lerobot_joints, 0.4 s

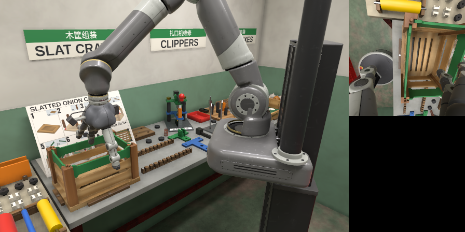R joints 2 22 30 115 -36 53 58, 514 177 177, 8 -6 -100, 86 -50 10, 152, tips 0 -92 176, 30 123 158, 0 90 178, -30 122 159. Torso joints 762. Base. Camera 54 801 570, 29 -89 -34, -95 -31 0
{"j1.pos": 2.2, "j2.pos": 21.8, "j3.pos": 30.4, "j4.pos": 115.3, "j5.pos": -36.2, "j6.pos": 52.7, "j7.pos": 58.4, "grip.pos": 100, "thumb_x.pos": 0.0, "thumb_y.pos": -91.5, "thumb_z.pos": 176.3, "index_x.pos": 30.3, "index_y.pos": 122.7, "index_z.pos": 158.4, "middle_x.pos": 0.0, "middle_y.pos": 90.2, "middle_z.pos": 177.9, "ring_x.pos": -30.3, "ring_y.pos": 121.9, "ring_z.pos": 159.0, "t1.pos": 762.1, "forward.pos": 0.0, "left.pos": 0.0, "turn_left.pos": 0.0}

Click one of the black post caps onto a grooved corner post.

{"j1.pos": 2.2, "j2.pos": 21.7, "j3.pos": 30.4, "j4.pos": 115.2, "j5.pos": -36.2, "j6.pos": 52.9, "j7.pos": 58.3, "grip.pos": 81, "thumb_x.pos": 0.0, "thumb_y.pos": -75.1, "thumb_z.pos": 175.9, "index_x.pos": 30.3, "index_y.pos": 124.5, "index_z.pos": 156.8, "middle_x.pos": 0.0, "middle_y.pos": 69.3, "middle_z.pos": 177.9, "ring_x.pos": -30.3, "ring_y.pos": 124.4, "ring_z.pos": 156.5, "t1.pos": 762.1, "forward.pos": 0.0, "left.pos": 0.0, "turn_left.pos": 0.0}
